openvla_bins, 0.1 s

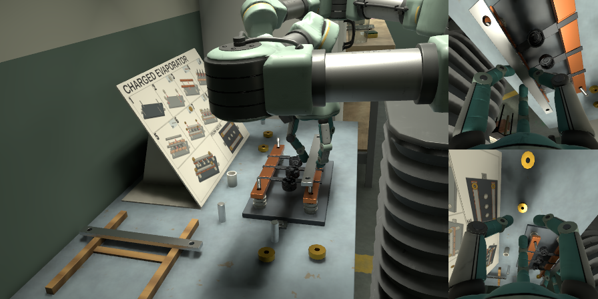R 101 -100 1039, 8 92 39, 80 18 -57, 40, tips 0 -28 147, 25 14 147, -24 14 147. L 187 13 820, 10 91 40, -95 -3 31, 29, tips 0 19 149, 22 -11 148, -21 -12 148. Base. Camera 1289, -8 -92 -39

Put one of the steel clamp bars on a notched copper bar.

128 128 128 128 128 128 72 128 128 128 128 128 128 128 128 128 128 128 129 128 128 128 26 128 128 128 128 128 128 128 128 128 128 128 128
